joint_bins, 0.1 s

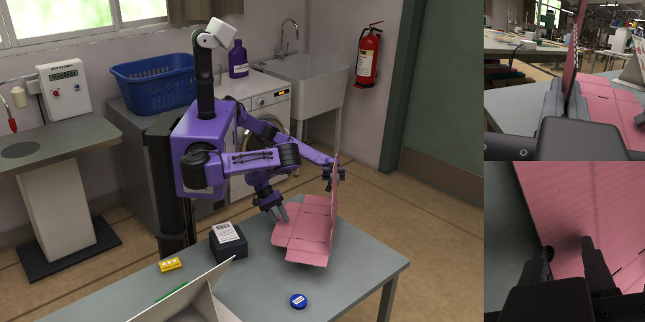R joints 94 -18 51 107 -83 -101 80, 322 31 842, 52 -27 -81, 84 -3 55, 38. L joints 36 43 125 62 15 -96 -88, 532 177 954, 4 -98 20, -100 -5 -3, 7. Torso joints 810. Base. Camera 400 -1347 1889, -15 86 -49, 99 15 -3

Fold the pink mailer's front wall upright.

126 135 134 131 129 126 124 77 129 128 127 127 127 128 129 19 128 128 128 128
